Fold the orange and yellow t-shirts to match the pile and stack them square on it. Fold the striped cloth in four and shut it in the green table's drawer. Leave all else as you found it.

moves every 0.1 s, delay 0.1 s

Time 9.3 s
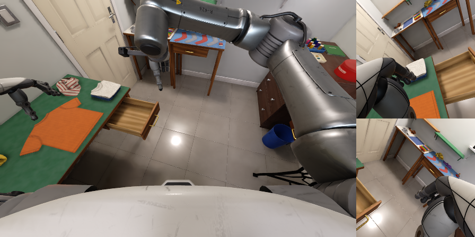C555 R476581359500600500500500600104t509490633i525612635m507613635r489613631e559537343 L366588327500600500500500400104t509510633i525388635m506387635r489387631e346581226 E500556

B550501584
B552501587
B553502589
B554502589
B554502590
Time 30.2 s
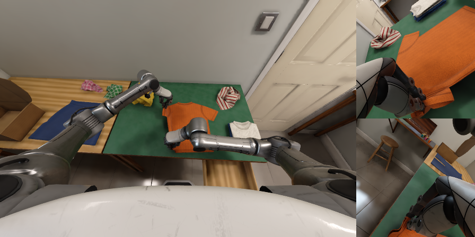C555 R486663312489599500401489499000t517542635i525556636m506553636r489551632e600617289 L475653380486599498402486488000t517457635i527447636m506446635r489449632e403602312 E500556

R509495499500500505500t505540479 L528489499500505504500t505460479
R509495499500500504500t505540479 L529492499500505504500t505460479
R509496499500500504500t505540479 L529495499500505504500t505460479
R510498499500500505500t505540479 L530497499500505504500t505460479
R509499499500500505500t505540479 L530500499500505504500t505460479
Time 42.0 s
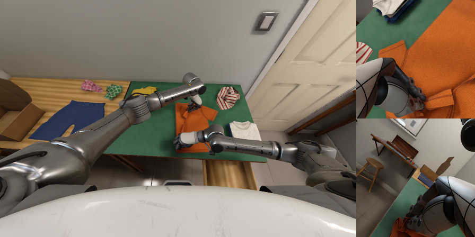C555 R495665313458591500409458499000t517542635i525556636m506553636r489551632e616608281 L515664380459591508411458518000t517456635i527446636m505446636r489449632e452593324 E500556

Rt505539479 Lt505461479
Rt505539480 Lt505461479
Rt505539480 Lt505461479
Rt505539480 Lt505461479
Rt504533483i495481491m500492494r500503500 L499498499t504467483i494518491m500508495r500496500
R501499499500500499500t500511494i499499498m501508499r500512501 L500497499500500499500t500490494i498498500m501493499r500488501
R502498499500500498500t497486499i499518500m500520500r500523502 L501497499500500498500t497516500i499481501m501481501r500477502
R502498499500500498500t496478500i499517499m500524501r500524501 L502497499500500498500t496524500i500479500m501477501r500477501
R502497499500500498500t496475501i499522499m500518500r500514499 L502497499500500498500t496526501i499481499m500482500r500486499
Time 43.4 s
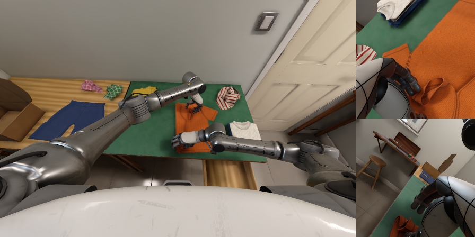C555 R498664313462593500407462499044t514521634i524581635m507580635r489581631e618608281 L517663380463592508409462518044t514479634i525420635m506419635r489419631e451593324 E500556

R502498499500500498500 L502497499500500498500
R502497499 L502497499500500498500
R502497499500500498500 L502497499
R502498499 L502497498499500498500
R501498499
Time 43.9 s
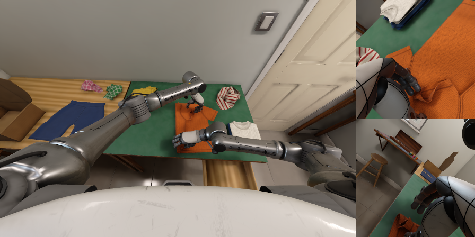C555 R499663313465594500406465499043t514521634i524581635m507580635r489581631e618607281 L519662380465594508408465518043t514479634i525420636m506419635r489419631e451593324 E500556

R500499499500500499500 L500498499
hold
R499499498
hold
R499500498500500498500 L498500498500500498500
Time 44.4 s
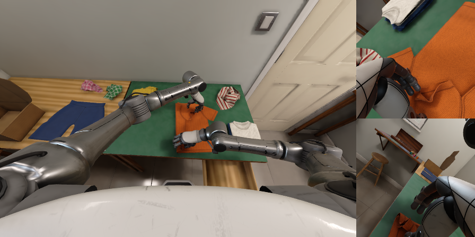C555 R500663312466594499406466499043t514521634i524581635m507580635r489581631e619606281 L519661380466594507408466519043t514479634i525420636m506419635r489419631e452593324 E500556

R498502498500500495500 L498502498500500495500
R496503498500500492500 L498504498499500493500
R496503498500500491500 L499504499498499492500
R497502499501500490500 L499505499498499491500
R497502499501500489500 L500505498499499490500
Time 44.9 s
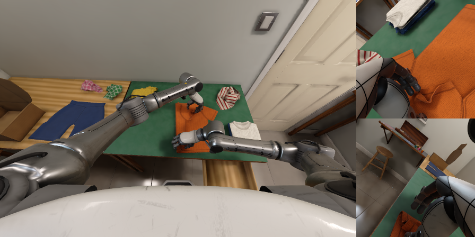C555 R500664312476597499403476499043t514521634i524581635m507580635r489581631e616609281 L520663380476597505405475519043t514479634i525420636m506419635r489419631e449595323 E500556

R497502499500500488500 L501504498499499489500
R496502498500500487500 L502503498498499489500
R498502499501500488500 L504502499498499490500
R501501499501500490500 L507501498498498491500
R510501499500500493500 L515500497499498494500
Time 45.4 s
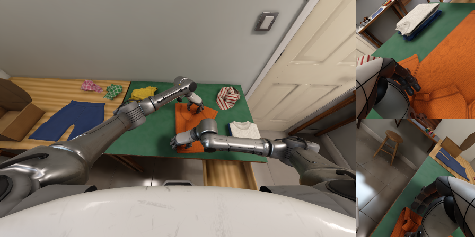C555 R500666312497600500400497499043t514521634i524581635m507580635r489581631e609612286 L522666379493600502402493517043t514479634i525420636m506419635r489419631e445600321 E500556

R521500498 L524499497500498496500
R532500498500500498500 L530499497
R539500499500500498500 L530499497500498498500
R539499500 L521498497
R536497501 L508496498500498499500
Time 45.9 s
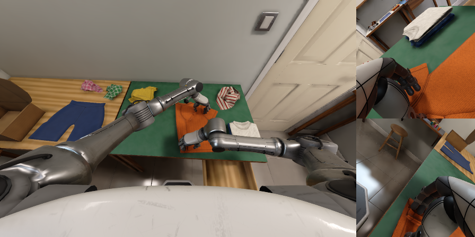C555 R514666312502600500400502499043t514521634i524581635m507580635r489581631e616606285 L535666378499600500401499514043t514479634i525420636m506419635r489419631e454599320 E500556

R533493502500501500500 L499491497
R532487502 L495486496500498499500
R533482503500501500500 L495481493
R533478503500501501500 L494478492500498500500e481500503
R533477505500501501500 L493477490
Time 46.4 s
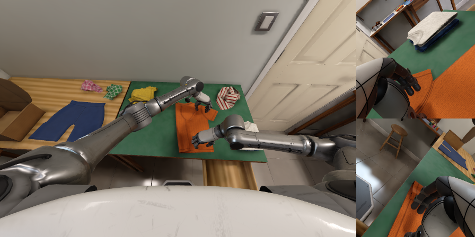C555 R531661313502600501400502500043t514521634i524581635m507580635r489581631e631591279 L535660377500600500401500511043t514479634i525420636m506419635r489419631e452600320 E500556

R532476506499501501500 L491476490500498500500
R530478508499502500500 L490479489
R529480509500502500500 L490482488500499500500
R529483512500502500500 L489486485499499500500
R529485516500502500500 L487488482499498500500
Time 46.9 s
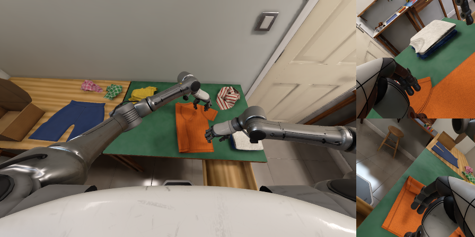C555 R548650318500600501400500503043t514521634i524581635m507580635r489581631e641571274 L531650372500600501400500509043t514479634i525420636m506419635r489419631e441601320 E500556

R530486521499503500500 L484489478
R530486525499503500500 L481489473500498500500
R529487527500503500500 L480490470
R528488529500503499500 L480491468499499500500
R525489531500503499500 L482493467499499500500
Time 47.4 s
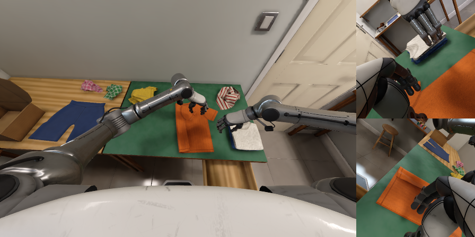C555 R563643330499600500400499508043t514521634i524581635m507580635r489581631e644558273 L523645359500600501400500505043t514479634i525420636m506419635r489419631e427607316 E500556

R520491532500503499500 L484495467
R514494532500503500500 L488497468499499500500
R509497531500503500500 L492498469499499500500
R504499532500503499500 L498500468499499501500
R498502534500503499500 L504502467500499501500
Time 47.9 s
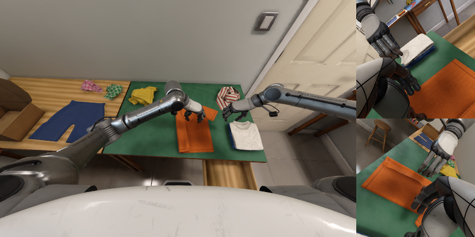C555 R572640347499600500401499513043t514521634i524581635m507580635r489581631e642557277 L517643344500600501400500503043t514479634i525420636m506419635r489419631e417613309 E500556

R494505535500504499500 L511504466500499501500
R491506536 L516505466499499501500
R489508534501503499500 L519506466
R487509532501503500500 L520507468500499501500
R487511528501503500500 L520508471
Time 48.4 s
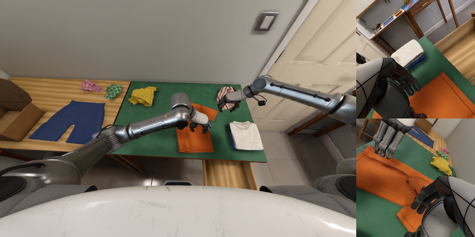C555 R568644365500600499402500519043t514521634i524581635m507580635r489581631e635565290 L524645327499600500400499501043t514479634i525420636m506419635r489419631e420619303 E500556

R488510525501503499500 L520508474500499501500e521512489
R489511520501503499500 L519509479
R490511515 L517509483
R491512510501502500500 L515510488
R492514508 L513513490500500500500
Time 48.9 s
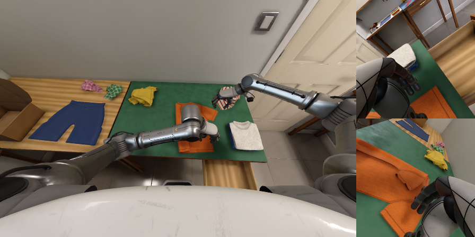C555 R563651376500600499403500523043t514521634i524581635m507580635r489581631e625573300 L535651316497600500400497500043t514479634i525420636m506419635r489419631e431625297 E500556

R493516505e490509507 L511516492
R494517504501501500500 L510518493
R495517503 L509518495
R495517501 L509517496
R497511500501501499500 L506512497
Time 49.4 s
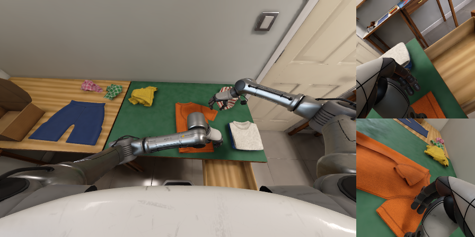C555 R560659379499600499403499524043t514521634i524581635m507580635r489581631e622577302 L540659313496600500400496500043t514479634i525420636m506419635r489419631e434627294 E500556

R498504500 L502505498
hold
hold
hold
hold
R500502499t500503500m500498500r500498500 L501502499t500498500i500502500m500502500r500502500
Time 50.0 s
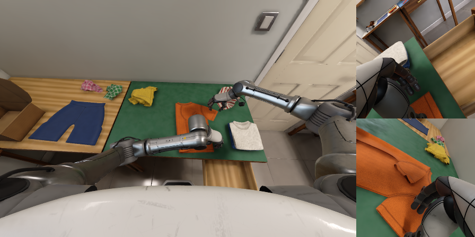C555 R560661379500600500403500525043t514521634i524581635m507580635r489581631e621579302 L541662313497600500400497500043t514479634i525420636m506419635r489419631e435628293 E500556

R501505499t501506500i500497500m500495500r500495500 L502504499t501495500i500505500m500505500r500505500
R501507498r500495500 L502507499i500505500
R502508499t501504500i500497500m500496500r500496500 L502508499t501496500i500504500m500505500r500504500
R502509499i500497500 L502509498500499500500t500492499i500505499m500502500
R502509499i500497500 L502508498t500501500i500501500
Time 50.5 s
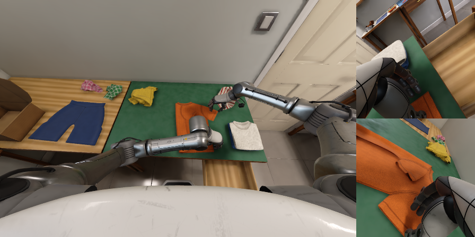C555 R561664379500600500403500525034t515527634i524578635m507575635r489576631e620581302 L542664313497600500400497500033t515474634i525425636m506425635r489424631e436628292 E500556

R502507499500500500500t500499500i500500501r500499500 L502508499t500499500i500502500m500501500
R501505499t500505499i500499500m500498500 L502506499501500500500t500502500i500499500
R500503499t500500501i501500500m499500500 L501503499i500499500
Rt500501500i500499500m500499500 Lt500501500
Rt500498500i500498500m500501500
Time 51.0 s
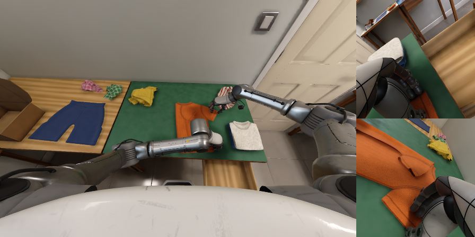C555 R562668379500600500403500525028t515530634i525575635m507573635r489574631e619583302 L544668312496600500400496499029t515472634i525427635m506427635r489425631e437629291 E500556

R499498499t500499500
Ri500499500
hold
hold
R499498499
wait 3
L499500499
R499500499 L499501499
R499502499 L499502499
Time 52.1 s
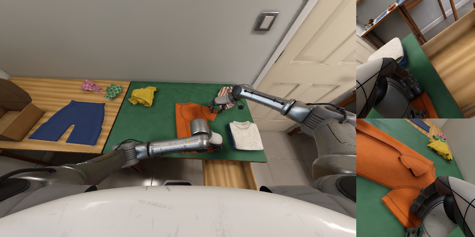C555 R562668379500600500403500525030t515528634i525574635m507574635r489574631e619583302 L544668313497600501400497499030t515472634i525426635m506427635r489425631e437629291 E500556

R499502499 L499502499
R500502499 L499502499
R500502499 L499503499
R499503499 L499503499
hold
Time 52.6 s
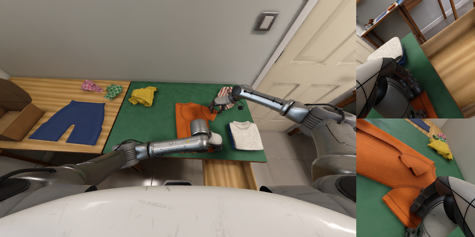C555 R562669380500600500403500525030t515528634i525574635m507574635r489574631e618584302 L544669313497600501400497499030t515473634i525427635m506427635r489425631e437630291 E500556

hold
hold
Rt501504500i500498501m500498501r500497500 L498503499500500501500t500498500i500502500m500503500r500503500
R499502499t501505500i500497501m500496501r500495500 L497503499t501496500i500503500m500505500r500505500
R498502499t501505500i500496500m500496500r500495500 L496502499r500505500
R497502499t501504500i500494500m500495500r500495500 L495502499t501497500i500504500m500505500r500505500
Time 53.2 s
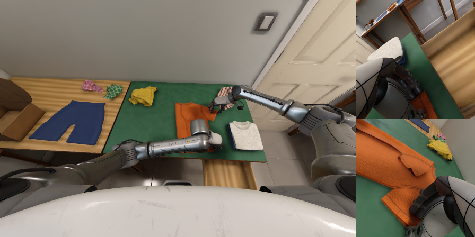C555 R561669380499600500403499525023t515531634i525571636m507571635r489570631e618584303 L544669313497600500400497499026t515471634i525427635m506430635r489429631e438630291 E500556

R497502499t501504500i500494500m500495500r500495500 L495502500t500497500i500504500m500505500r500505500
R497502499t501504500i500494500m500495500r500495500 L495502500i500504500m500505500r500505500
R498502499t501504500i500494500m500495500r500495500 L495502499t500497501i500505500m500505500r500505500
R497502499t501504500i500494500m500495500r500495500 L495502499t500497501i500505500m500505500r500505500
R497502499t501504500i500494500m500495500r500495500 L495502499t501497500i500505500m500505500r500505500
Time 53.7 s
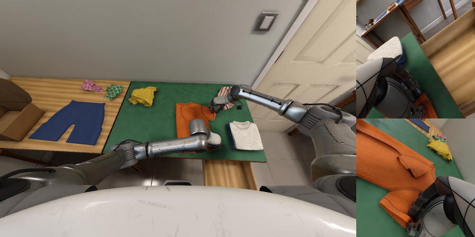C555 R560669380499600500403499525009t516537634i525562636m507563635r489562631e618584303 L542669313497600500400497499014t516466634i525432635m506438635r489437631e436630291 E500556

R497502499t501504500i500493499m500495500r500495500 L495502499t501495500i500505500m500505500r500505500
R498502499t501504500i500494499m500495500r500495500 Li500505500m500505500r500505500
Rt501504500i500494499m500495500r500495500 Lt501496501i500506500m500506500r500505500
Rt501505500m500495500r500495500 Lt501495500i500506499m500506499r500505500
Rt501506500m500495500 Lt501494500i500506500m500505499r500505500
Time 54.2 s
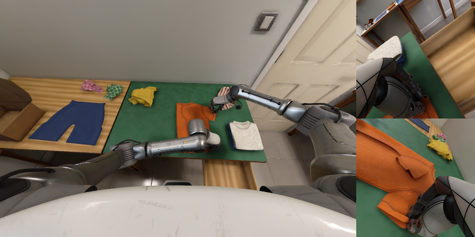C555 R559669381500600500403500525000t517541635i525555636m507556635r489554632e617585304 L541669313496600501400496499002t517460635i525440636m506444637r489445632e435630291 E500556

Rt501509498i499496499m500498499 L499502499t500497500i500506500
Rt503524491i496487495m499493497 Lt500498499i500507499m500503499
Rt505537482i494479490m499489494 L498502499t502487496i498507497m500506497
R499501498t506541478i493477488m499487493 Lt503473490i496513494m499510495
Rt505540478 Lt505460481i495519490m499514492
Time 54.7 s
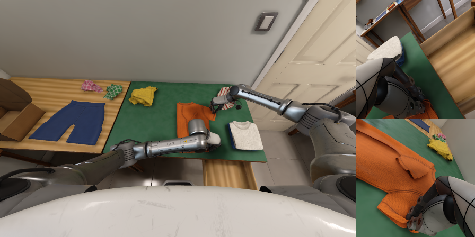C555 R559669381500600500403500525000t517543635i525554636m508554635r489552632e617585304 L541669313496600501400496499000t517460635i525445636m507445637r489449632e435630291 E500556

Rt505540479 Lt506457478i495522489m499515491
Rt505540479i493478489 L499501499t505459479m501513493
Rt505540479 Lt505461479
Rt505540479 Lt505461480r500499500
Rt505540479 Lt505461479
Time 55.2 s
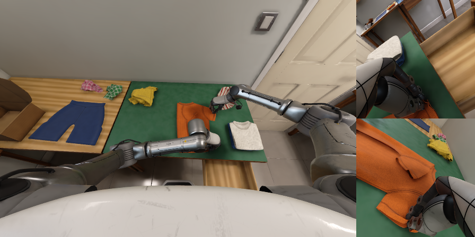C555 R559669380500600500403500525000t517544635i526554636m509554635r489552632e617584303 L541669313496600501400496499000t517456635i526444636m506448636r489449631e435630291 E500556

Rt505540479 Lt505461479
Rt505540479 Lt505461479
R499500499t505540479 Lt505461479
R498495499499498499500t505540479 L499499499500500499500t505461480
R496490499499497498500t505540479 L498497499500500497500t505461480
R494485499500497497500t505540479 L497496499500500496500t505461480
R493483498500497497500t505540479 L497495499500500496500t505461479
R491482498499496497500t505540479 L496494498500500496500t505461479
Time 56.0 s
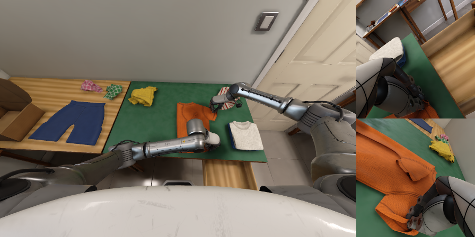C555 R558666380502600499403502522000t517544635i526554636m509554635r489552632e617582304 L541668312499600500400499499000t517456635i526443636m507447636r489449631e433630289 E500556

R490482499499496496500t505540479 L496494498500500495500t505461479
R488483499499496496500t505540479 L496494499500500495500t505461479
R486482499499496496500t505540479 L495494500500500496500t505461479
R483483499499496496500t505540479 L494494499500500496500t505461479
R480483499499496496500t505540479 L493494499500500495500t505461479
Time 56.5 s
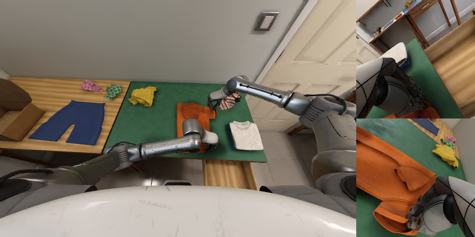C555 R554658380508600498402509516000t517544635i526554636m509554635r489552632e616578308 L539666312507600500400507499000t517456635i526443636m507447636r489449631e429631288 E500556

R478485499499496497500t505540479 L493494499500500495500t505461479
R476485499500496497500t505540479 L492495499500500495500t505461479
R475487499500496496500t505540479e485492515 L492496499500500496500t505461479
R474488499500495496500t505540479 L492495499500500495500t505461479
R473489498500495496500t505540479 L491495499500500495500t505461479
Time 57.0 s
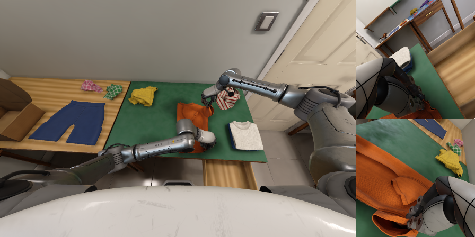C555 R543650380515599499402515509000t517544635i526554636m509554635r489552632e611574314 L536663312515599500401515499000t517456635i526443636m507447636r489449631e423631285 E500556

R472491498500496496500t505540479 L490496499500500495500t505461479
R471493498500496496500t505539479 L491497499500501496500t505461479
R472496498500496496500t505539479 L491498499500500496500t505461479
R471498499500496496500t505539479 L491499499500500495500t505461479
R471500499500496496500t505539479 L491499499500500495500t505461479
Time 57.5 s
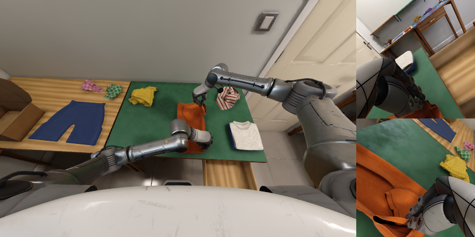C555 R530647380522598500402522501000t517544635i526554636m509554635r489552632e602572321 L533662312522597500403522499000t517456635i526444636m507447636r489449631e417631283 E500556

R471500498500496496500t505539479 L491499499500500495500t505461479
R472501498500496496500t505539479 L491499499500500495500t505461479
R473502498500496497500t505539479 L491500499500500495500t505461479
R474503498501495497500t505539479e474500511 L492500499500500495500t505461479
R475507498501495496500t505539479 L492502499500500495500t505461479
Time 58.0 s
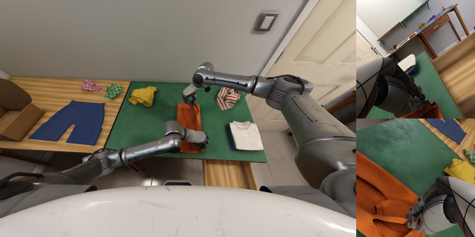C555 R516648380528596501404528494000t517544635i526554636m509554635r489552632e590573327 L529661312531595500405531499000t517456635i526444636m507447636r489449631e410631280 E500556

R476509498501495496500t505539479 L493502499500500495500t505461479
R479512498501496496500t505539479 L493503499500500495500t505461479
R483513499501496496500t505539479 L495503499500500495500t505461479
R487514499501496496500t505539479 L496504499500500496500t505461479
R489513498501496496500t505539479 L497504499500500496500t505461479
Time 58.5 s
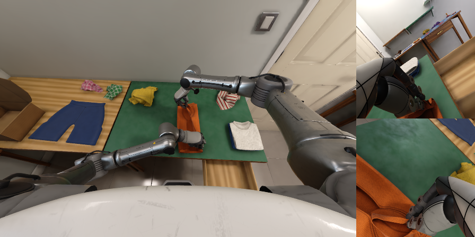C555 R506653379535594504407535487000t517544635i526554636m509554636r489552632e577575331 L526662312539592500408539499000t517456635i526444636m507447636r489449631e405631277 E500556

R491514498501496497500t505539479 L497504499500500496500t505461479
R493514498501496497500t505539479 L498504499500500495500t505461479
R495514498501496497500t505539479 L498505499500500496500t505461479
R496512498501497497500t505539479 L498504499500500497500t505461479
R499507499t505539479 L499502499t505461479
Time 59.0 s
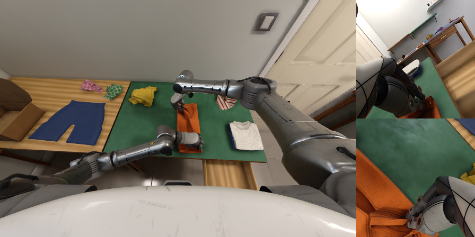C555 R501660379540591508411541481000t517544635i526554636m509554636r489552632e568578331 L525665312546589500411546499000t517456635i526444636m507447636r489449631e402630276 E500556

R500502499t505539479 Lt505461479
Rt505539479 Lt505461479
Rt505539479 Lt505461479
Rt505539479 Lt505461479
R500499499500499500500t505539479 Lt505461479
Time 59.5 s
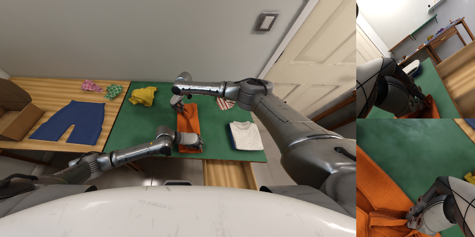C555 R501662379541591509412542480000t517544635i526554636m509554636r489552632e567579331 L525665312547588500412547499000t517456635i526444636m507447636r489449631e401630276 E500556

R501500499t505539479 L501500499t505461479
Rt505539479 L502500499t505461479
Rt505539479 Lt505461479
Rt505539479 Lt505461479
Rt505539479 Lt505461479
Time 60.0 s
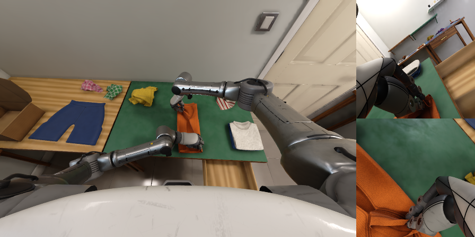C555 R501663379541591509412542480000t517544635i526554636m509554636r489552632e567579331 L525666312547588500412547499000t517456635i526444636m507447636r489449631e401630276 E500556

Rt505539479 Lt505461479
Rt505539479 Lt505461479
R502498499t505539479 L501499498t505461479
R505498499501500499500t505539479 L502499498500500499500t505461479
R508497499501501498500t505539479 L504499499500500498500t505461479
R510497499501501497500t505539479 L505499499501500498500t505461479
R510496499t505539479 L504498499501500498500t505461479
R509497499500500498500t505539479 L503499498500500498500t505461479
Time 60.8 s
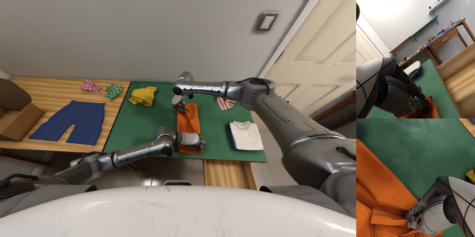C555 R504662379544589510413545481000t517544635i526554636m509554636r489552632e569579331 L527665312549587501413549499000t517456635i526444636m507447636r489449631e402630276 E500556

R506497499500500498500t505539479 L502499499t505461479
Rt505539479 Lt505461479
Rt505539479i493477488 Lt505461479
Rt505539479 Lt505461479
Rt505539479 Lt505461479
Rt505539479 Lt505461479
Rt505537480i493479489m497488494 Lt505463480i494522489m499512493r500499500
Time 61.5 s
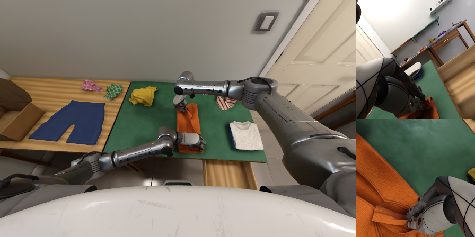C555 R506661379546588510414547481000t517544635i526554636m509554636r489552632e570578331 L527665312550587500413550499000t517456635i526444636m507447636r489449631e402630276 E500556

R499499499500500501500t502521490i497492496m498498497r499508501 L499499499500500502500t502479490i497510495m500501497r500491501
R498499499t498495498i499511500m497514500r499522502 L498498499500500503500t498505498i500488500m501489498r500479502
R498498499500500502500t497480500i500524501m498521500r500522500 L498498499500501504500t497520500i499486499m502477500r500479500
R497498499500500502500t496477500i499520500m498519500r501513499 L497498499500500503500t496524501i499480499m501479500r500488499
R497498499500500502500t497484500i499514499m499511500r500507498 L497498499501500504500t497517501i499487500r500492499
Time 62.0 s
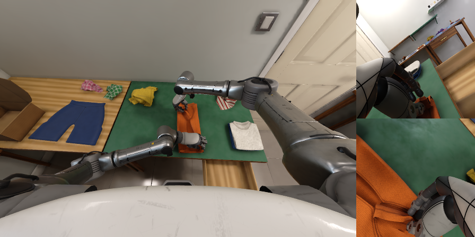C555 R506661380544589510413545481022t516533634i526571636m507571635r489573632e570578331 L526665312547589500411547500020t516467634i525432635m506430635r489428632e402630276 E500556

R497498499500500502500t499495500i499504499m500504500r500504499 L497498499500500504500t499505500i500494500
R498498499500500502500 L498498499500500504500m500499500
R498499499500500502500i500499500 L498498499500500503500
R497499499499500502500 L497498499500500503500
R497498499499500502500 L497498499500500504500
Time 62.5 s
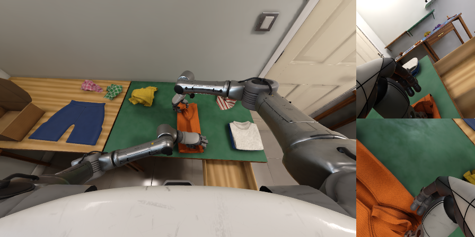C555 R504661380541591509411542481038t514523634i525578635m507578635r489578631e570578331 L525664312541591500409541499038t514477634i525422635m507422635r489422632e403630276 E500556

R497498499500500502500 L497498499500500504500
R498498499500500502500 L498498499500501503500e502500502
R498498499500500502500 L498498499501501503500e502500502
R498498499500500502500 L498498499500500503500
hold
